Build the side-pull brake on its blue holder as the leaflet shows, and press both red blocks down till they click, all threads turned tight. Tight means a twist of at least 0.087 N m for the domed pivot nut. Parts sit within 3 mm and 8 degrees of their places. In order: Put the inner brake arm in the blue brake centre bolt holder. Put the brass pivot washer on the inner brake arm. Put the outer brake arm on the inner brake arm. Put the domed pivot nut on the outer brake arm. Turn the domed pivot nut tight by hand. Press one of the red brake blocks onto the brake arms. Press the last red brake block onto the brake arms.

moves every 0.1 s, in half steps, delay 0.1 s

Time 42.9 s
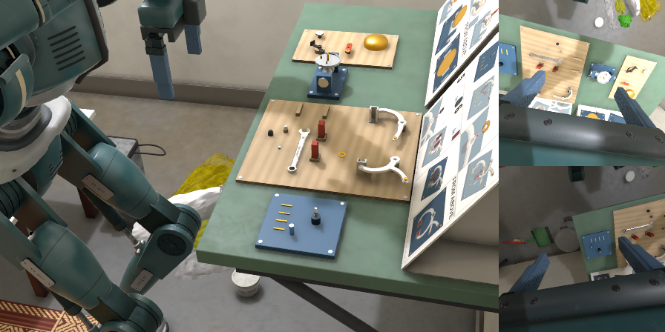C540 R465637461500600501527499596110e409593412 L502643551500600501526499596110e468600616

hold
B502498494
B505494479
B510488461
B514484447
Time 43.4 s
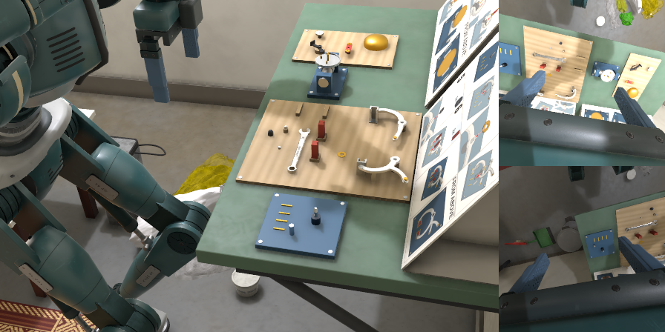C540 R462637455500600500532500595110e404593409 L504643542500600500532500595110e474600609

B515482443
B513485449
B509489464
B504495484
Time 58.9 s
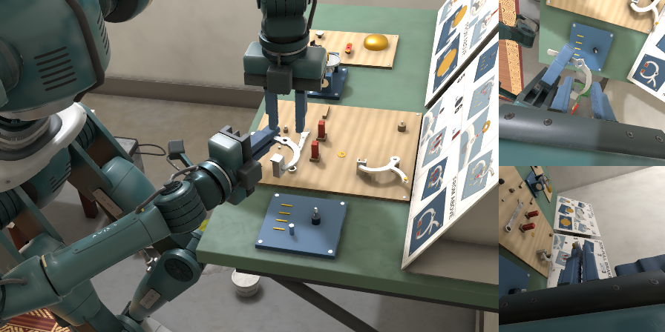C540 R497672470565500576502400499005e393682400 L500661461498600499590501457030e494611537

R500500500561500574500 L463500538499598498500e513506538
R500500500567500582500 L462500539500600497500e512506536
R500498500570500582500 L462500539500600497500e512508536
R500498500570500582500 L462500539500600497500e511508532
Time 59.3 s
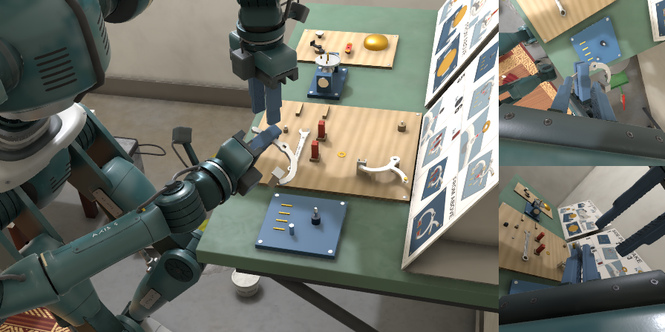C540 R497672470565500576554430454005e394676396 L492661470500600500532500405030e497612545

R500500500570498582500 L465502537502592499500e509510528
R500500500570498582500 L470500530500578500500e507508522
R499500498570500582500 L480500520500552500500
R500500500568500584500 L492500509500524500500
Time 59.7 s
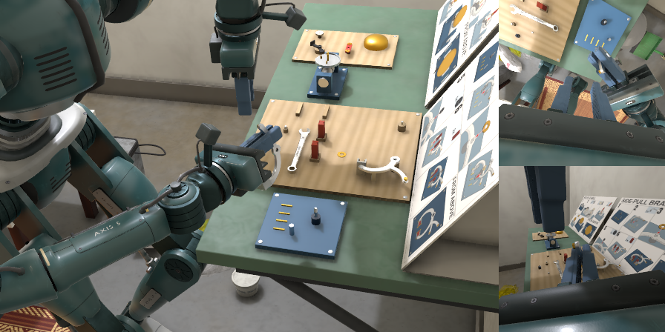C540 R497672470565500576576491436005e395670393 L486661476500600500480500402030e498613550

R500500500570500582500
R502500499570500582500
R500500500569498581500
R500498500568498584500e510466490 L500498500500500500500
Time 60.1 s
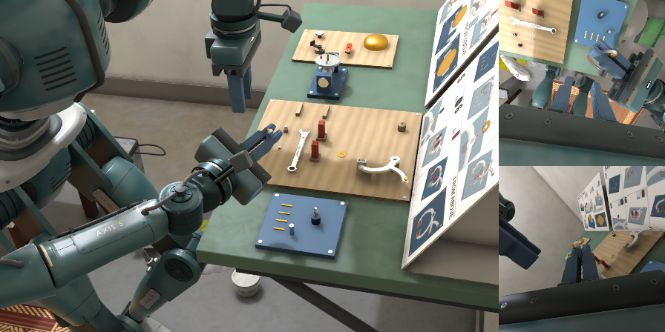C540 R497672470565499576559564451005e397665392 L485661477500600500474500403030e498614550

R500500500568500584500 L500504500
R500500500570500582500 L500512500
R500500500554500565500 L500514500
R502498499527500532500
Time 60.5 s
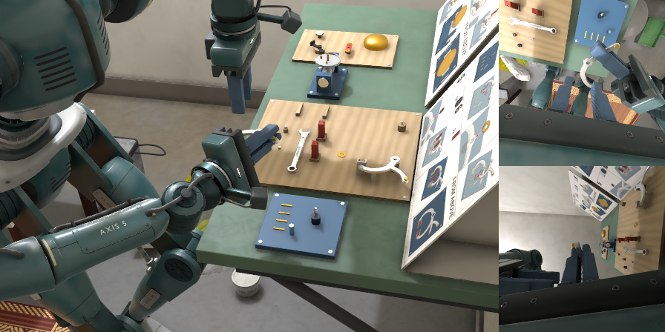C540 R497673470565499576508600494005e398660390 L485663477500600500474500403030e499614550

R500500500
hold
hold
L499512498500496500493
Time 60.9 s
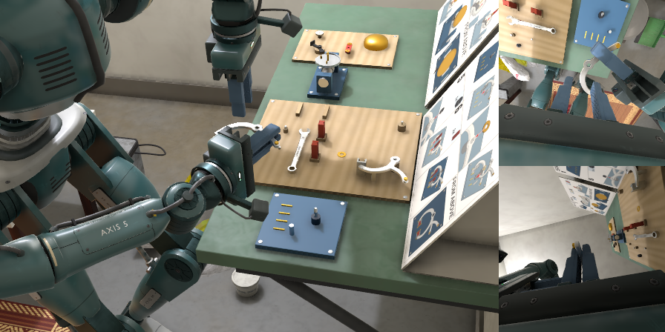C540 R497673470565500576500600500005e398660390 L485663477500600500474500403030e499615550

L499526498500492500500
L499536498
L499538498
L500536500
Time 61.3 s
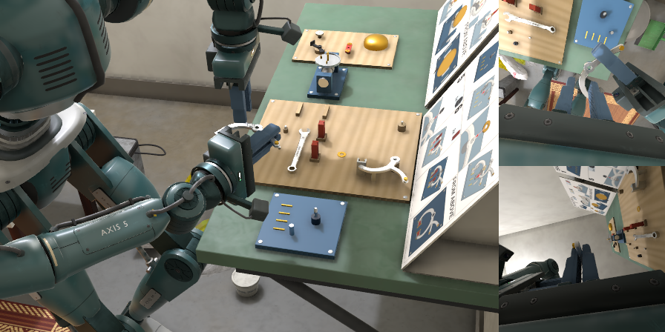C540 R497673470565500576500600500005e398660390 L485669476500600500477500403023e500618550

L500530500
L500516500
hold
L500500500
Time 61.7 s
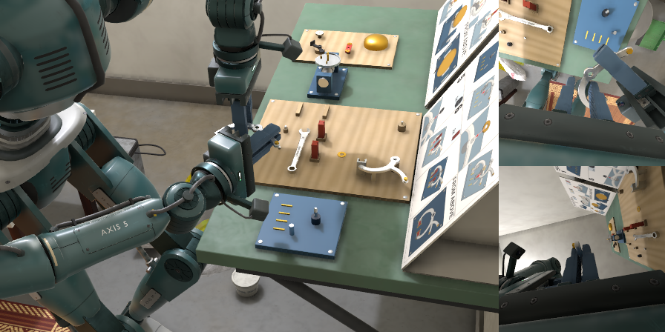C540 R497673470565500576500600500005e398660390 L485674476500600500477500403023e500620550

L500500500500498500477
hold
L500500500500500500500
hold
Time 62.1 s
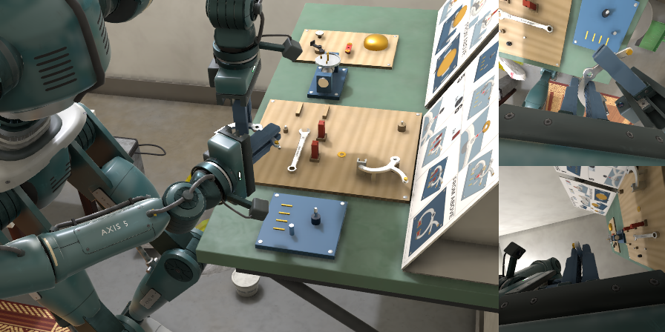C540 R497673470566500575500600500005e398660390 L485674476500600500479500402011e500620550

hold
hold
R500500500501498502521
hold
R500500500500498500500
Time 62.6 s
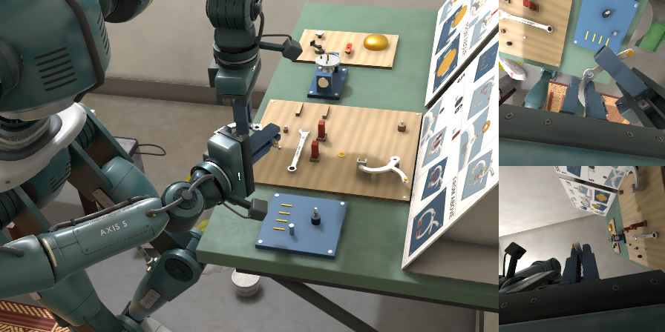C540 R497673470566500575500600500015e398660390 L485674476500600500478500402011e500620550

hold
hold
hold
R492500493
R480500477
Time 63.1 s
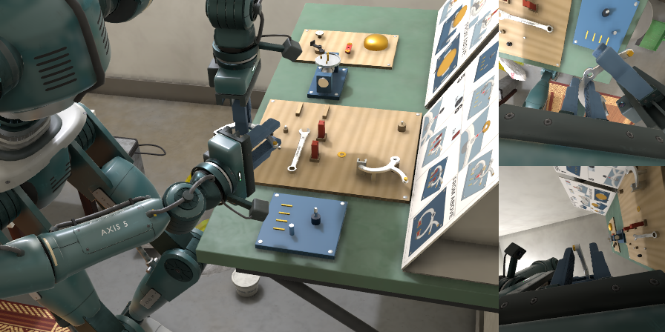C540 R497673470565500576500600500026e398660390 L485674476500600500478500403011e500620550

R460500450e449478479
R438498421
R433492398
R441488386
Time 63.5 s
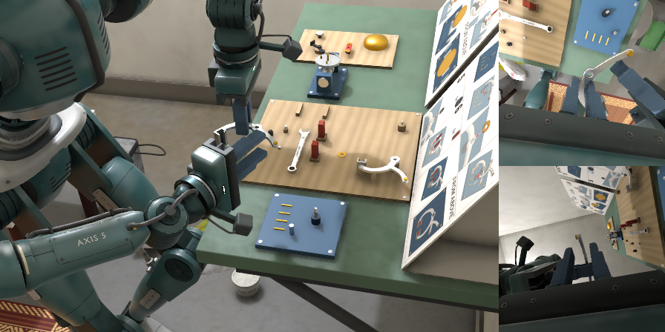C540 R487672458565500576500600500026e383654385 L485674476500600500478500403011e500620550

R454484379 L509506498500508500500
R463480375 L525516493500526500500
R466478375 L543528487500546500500e502516493
R466478375 L557540482499562498500
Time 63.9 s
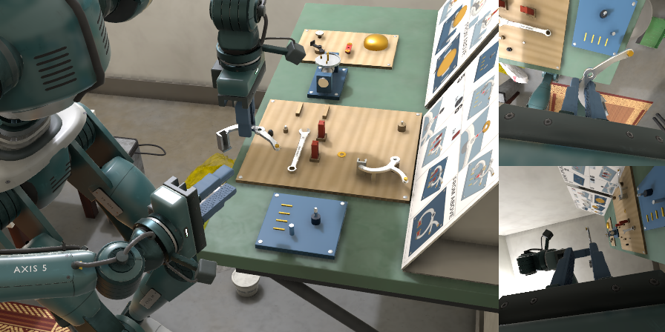C540 R478668433565500576500600500026e369647384 L488676476500600500466500406011e501622549

R471482392 L566548480499572498500
R481486422 L568550481499576498500
R489492456e499488498 L568552481499574498500
R494496482e502492499 L564554482498570497500e500530483
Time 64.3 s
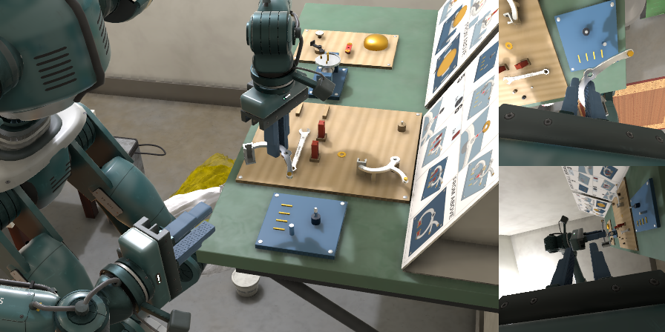C540 R472665413565500576500600500026e365645384 L502686472500600500424500435011e501630546

R499498496 L549558485499556498500e498528481
L530562490499534498500
L514560495499516498500
L506554498499506498500
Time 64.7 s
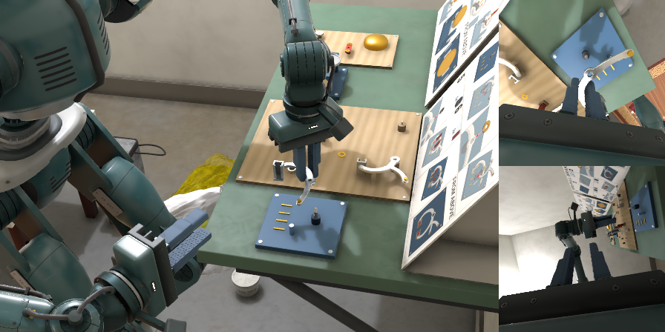C540 R472665412565500576500600500026e365644384 L511699469500600500407500464011e501637543

L502538499
L500518500
hold
hold
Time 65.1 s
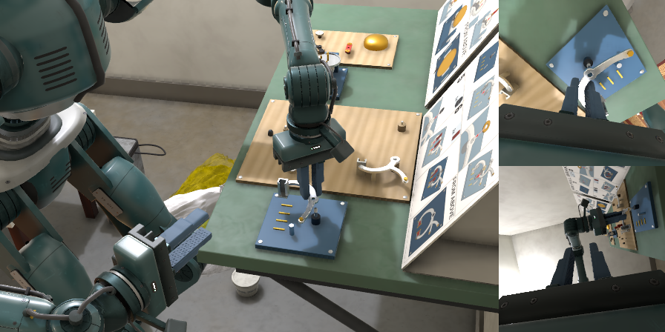C540 R472665412565500576500600500026e365644384 L511705469500600500406500465011e501639543

hold
hold
L503508498500496500500
L505516494501494502500
L504516495501494502500
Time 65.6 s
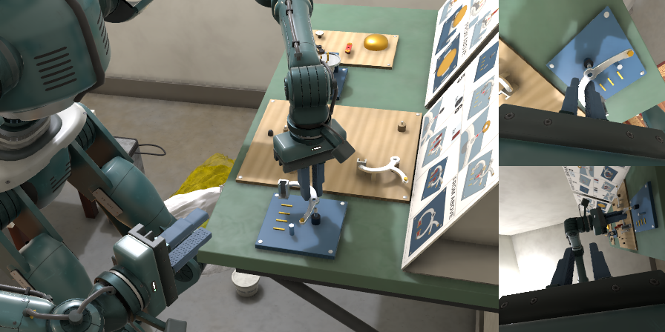C540 R472665412565500576500600500026e365644384 L512707469500600500407500463011e501640542

L502508499
L501506502
L500508500
L500510500
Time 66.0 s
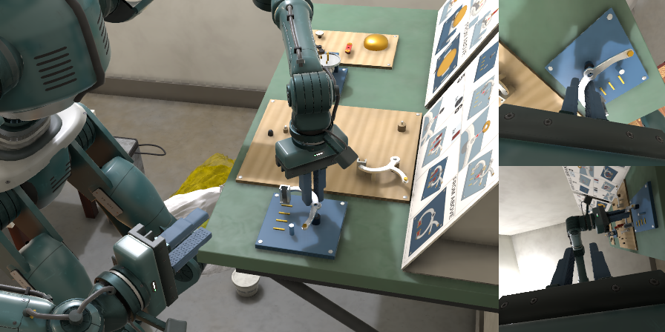C540 R472665412565500576500600500026e365644384 L512709468500600500408500462011e500641542

L500508500
hold
L501502502
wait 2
L500508500
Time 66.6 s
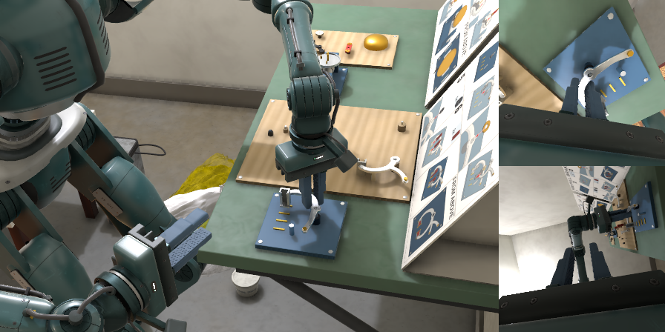C540 R472665412565500576500600500026e365644384 L512710468500600500408500462011e500642542

L500514500
L500518500
L501516502
L501512502
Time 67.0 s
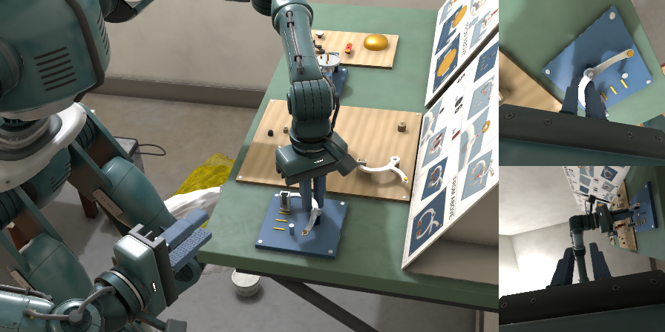C540 R472665412565500576500600500026e365644384 L512713468500600500408500462011e500644541

L501504502500500500510
L501502502500500500507
hold
L499500498
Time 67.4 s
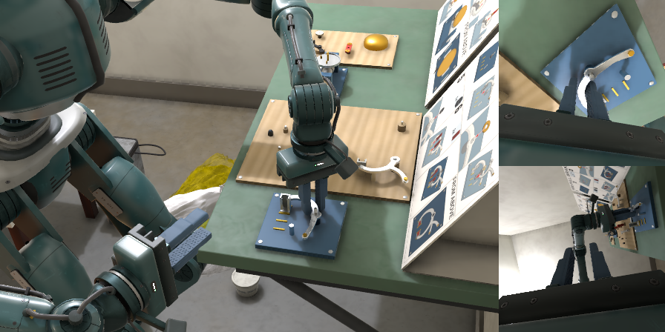C540 R472665412565500576500600500026e365644384 L512714469499600500408499462018e500644541

hold
hold
hold
L500480500
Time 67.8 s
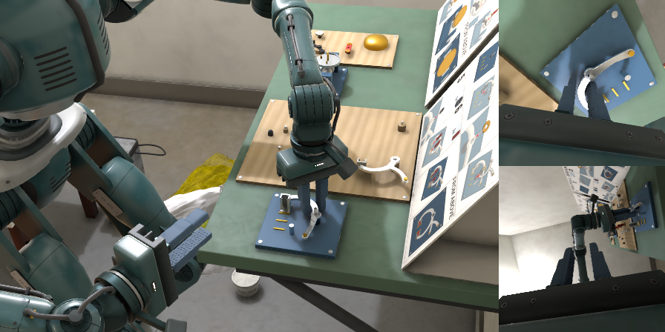C540 R472665412565500576500600500026e365644384 L512714468499600500408499462018e500644541

L502460506502498499513e503472508
L512444529499490498500e511462532
L523444557500480500500
L535462589501470502500
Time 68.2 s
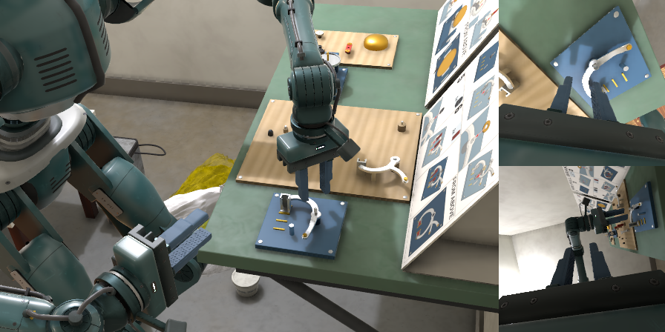C540 R472665412565500576500600500026e365645384 L514704474500600500410500455031e502638548

L542484609501462502500
L547500618500458500500e504492608
L547504615500458500500
L539514598500464500500
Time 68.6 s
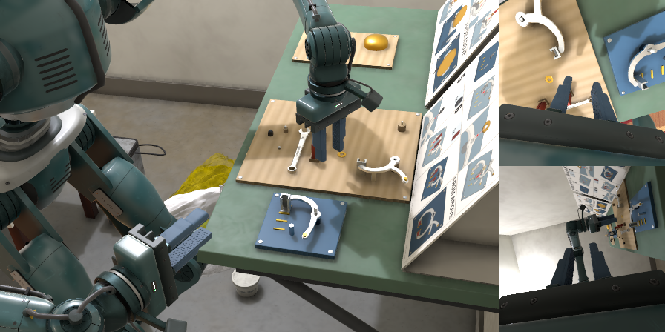C540 R472665412565500576500600500026e365645384 L523702498500600500427500432031e503636570

L530528575501474502500
L517538545501486502500
L507538520500494500500
L502524503500498500500
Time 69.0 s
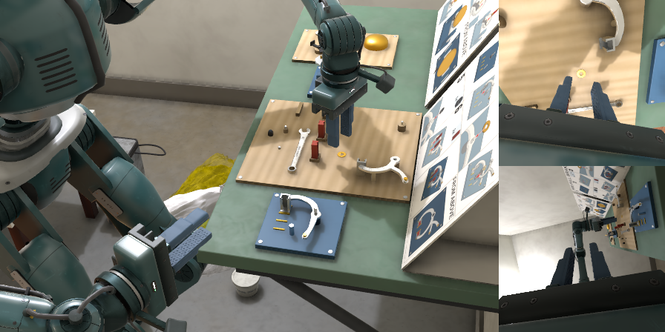C540 R472665412565500576500600500026e365645384 L527708509500600500436500423031e502640578

L500510500
hold
hold
L503512498500500500495
L505524496
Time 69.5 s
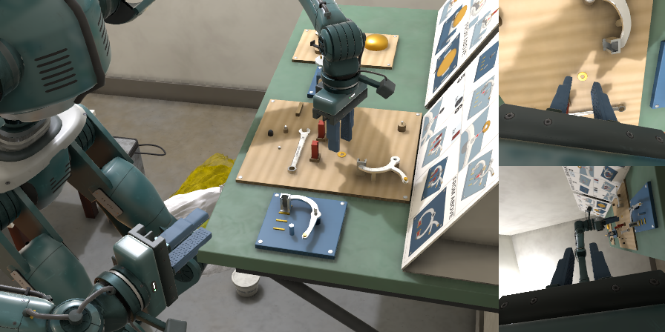C540 R472665412565500576500600500026e365645384 L528710508500600500437500423029e502640578

L504532495
L500530497e501506492
L500520500
hold
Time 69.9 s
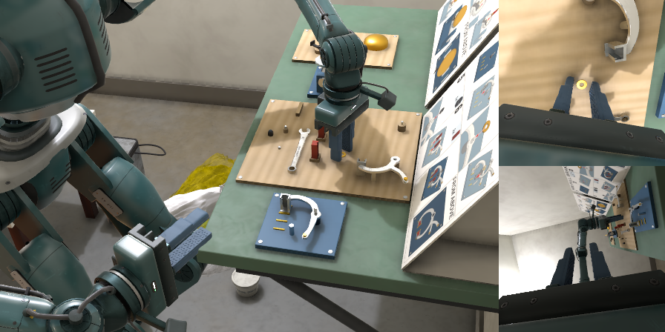C540 R472665412565500576500600500026e365644384 L528715508500600500437500423026e502642576

hold
hold
L500506500500500500497
hold
hold
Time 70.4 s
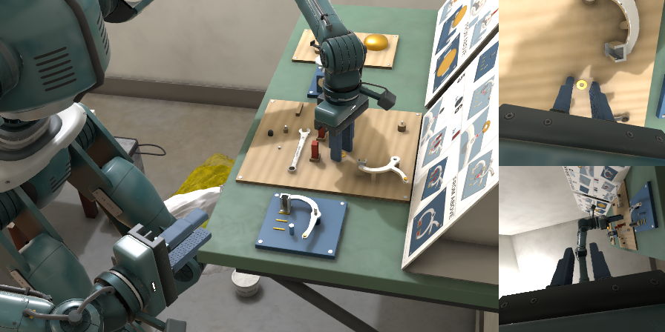C540 R472665412565500576500600500026e365645384 L528716508500600501437501423023e502642576

L499506498498500501497
hold
L499506498498500501497
hold
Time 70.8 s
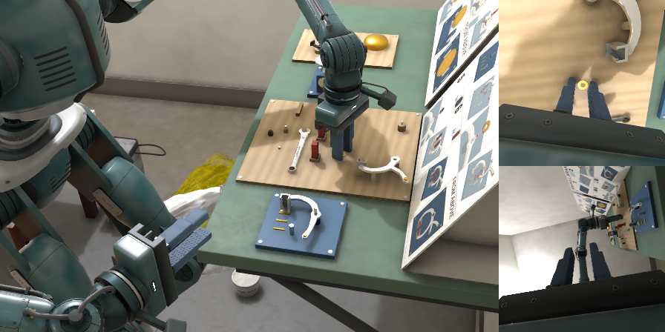C540 R472665412565500576500600500026e365644384 L528716508500600501437501423018e502642576

L498506497498500501497
hold
L497506500498500501497
hold
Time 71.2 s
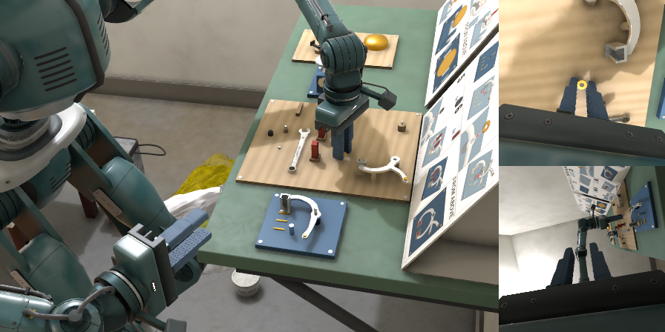C540 R472665412565500576500600500026e365644384 L528715508500600500437500423015e502642576

hold
L500506500500500500500
hold
hold
L498486501
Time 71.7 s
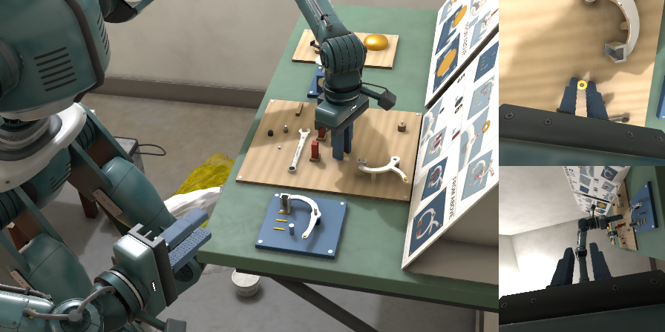C540 R472665412565500576500600500026e365644384 L528716508500600500437500423015e502642576

L498462497
L494434479499496498500
L485424456500490500500
L472448421501484502500
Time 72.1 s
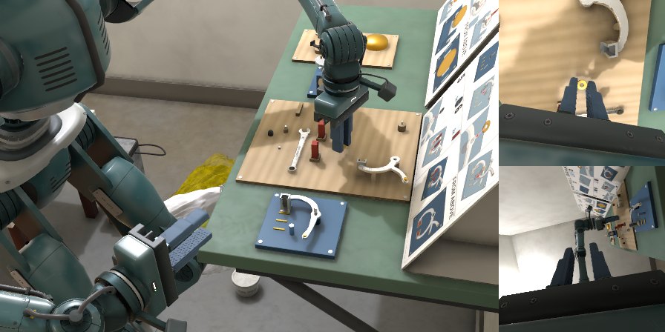C540 R472665412565500576500600500026e365644384 L527706505501600500438500421015e502638574

L462480391501478502500e506486405
L455500378500476500500
L456500375500474500500
L457502380498476501500
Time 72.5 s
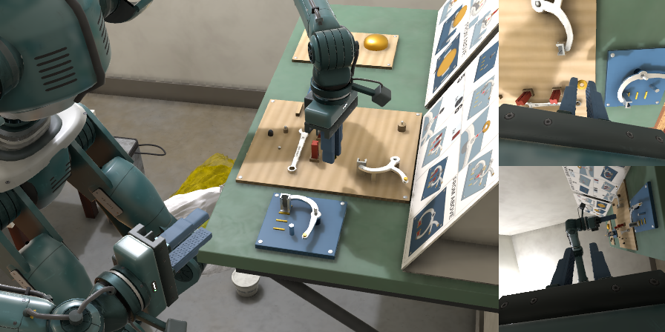C540 R472665412565500576500600500026e365644384 L519702483500600500451500413015e503637552

L461504389498478501500
L475516424499484498500
L488528461499492498500e487510457
L497524490
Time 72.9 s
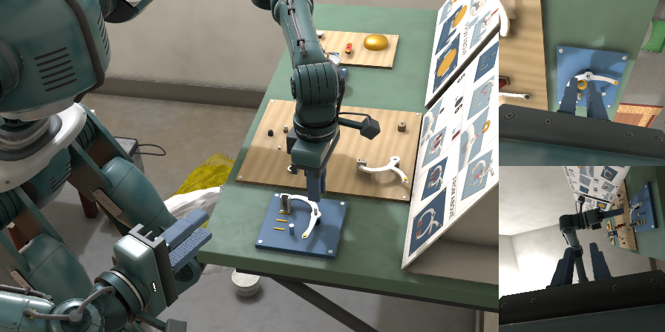C540 R472665412565500576500600500026e365644384 L513704463500600500464500407015e499639536

hold
L500502500500500500500
hold
hold
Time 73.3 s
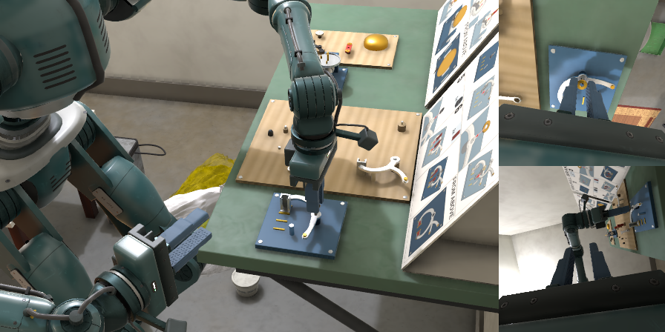C540 R472665412565500576500600500026e366644384 L513706463500600500464500407015e498640535

R500500500 L500502500
L500504500
L500506500
L500508500
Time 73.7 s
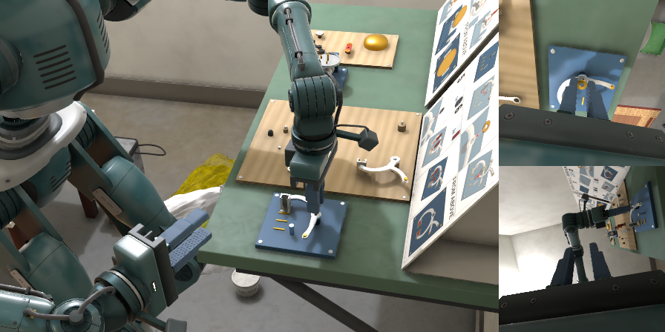C540 R472665412565500576500600500026e366644384 L512706463500600500464500407015e498640535

L500508500
L500508500
L500506500
hold
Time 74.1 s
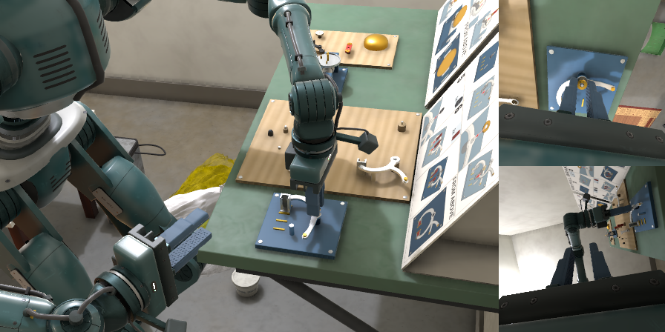C540 R472665412565500576500600500026e366644384 L512708462500600500464500407015e498641535

hold
L500510500
L500516500500500500508
L500514500
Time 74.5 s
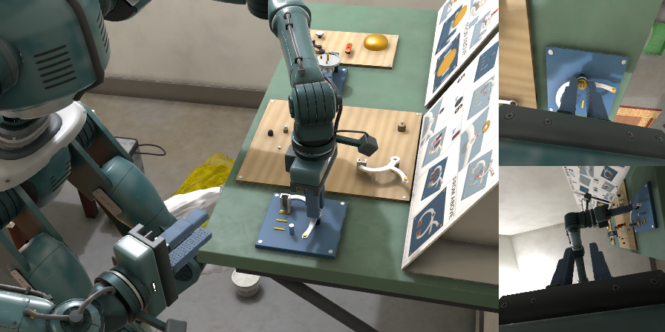C540 R472665412565500576500600500026e366644384 L512710462500600500464500407020e498642535

hold
hold
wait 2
L501482502
L509462508500496500507
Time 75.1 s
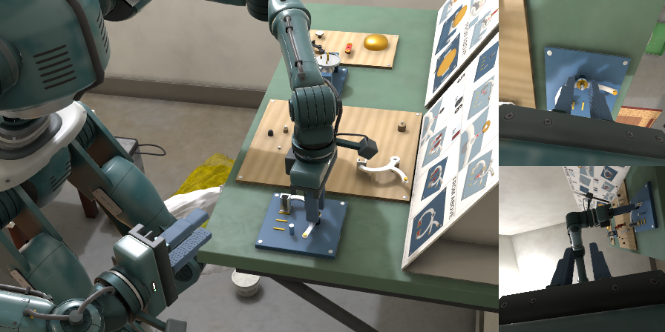C540 R472665412565500576500600500026e366644384 L512710462500600500464500407023e498642535

L535454529500480500500
L563462553500464500500
L586478573500454500500e518486557
L594492582498448501500e515492556
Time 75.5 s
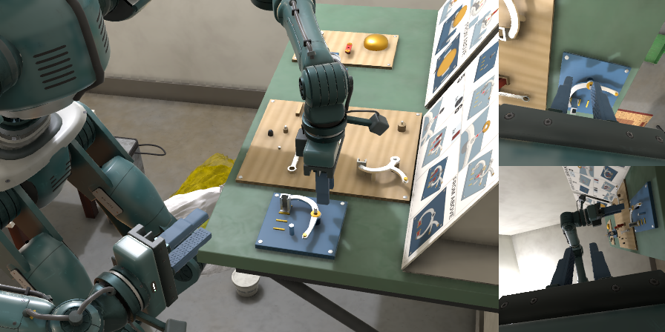C540 R472665412565500576500600500026e366644384 L521702470500600500481500402030e501638543

L597498582500446500500e509498548
L588502576500450500500e508504537
L564512555500464500500e504506522
L536520531500480500500
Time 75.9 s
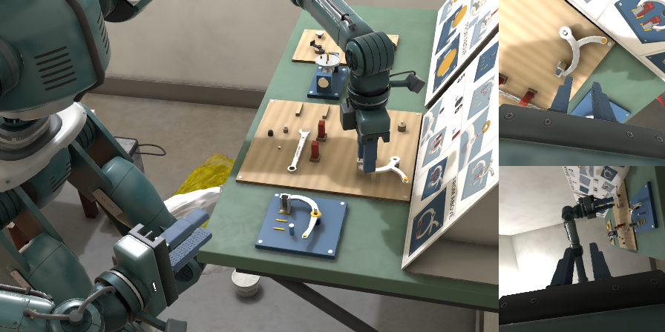C540 R472665412565500576500600500026e365644384 L540702487500600500518500402030e503638552

L514516512
hold
hold
hold
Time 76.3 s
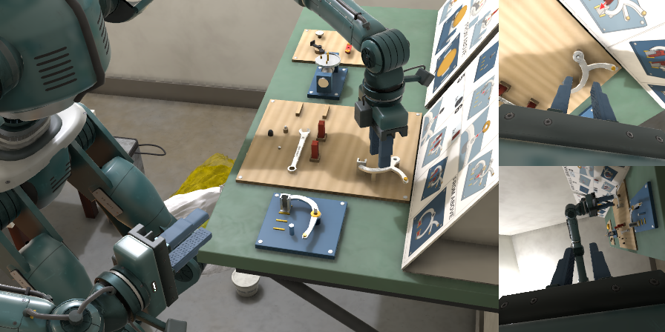C540 R472665412565500576500600500026e365644384 L543704489500600500523500403030e503639552

L502510496500500500493
L505522494
L505530496
L502528499
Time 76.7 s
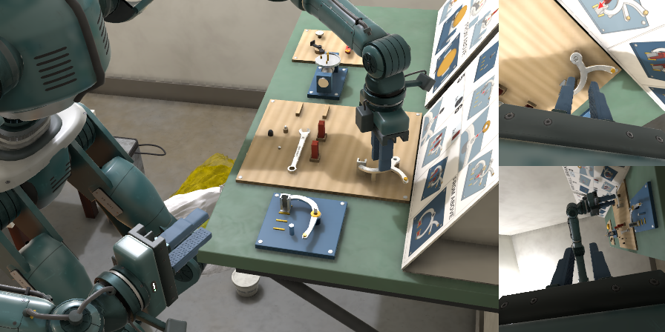C540 R472665412565500576500600500026e365644384 L544708488500600500523500403023e502641550

L500518500
hold
hold
L499500498500500500477
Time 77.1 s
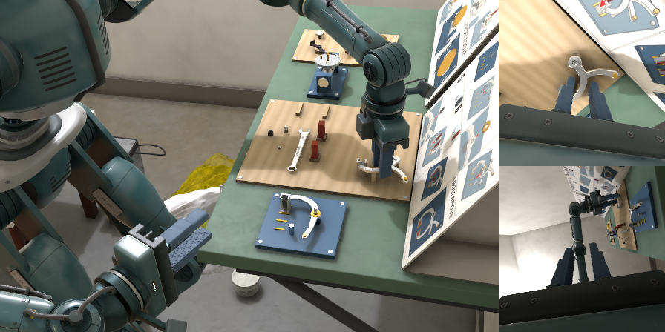C540 R472665412565500576500600500026e365644384 L544710489500600500523500403023e502642550

hold
L500500500
hold
hold
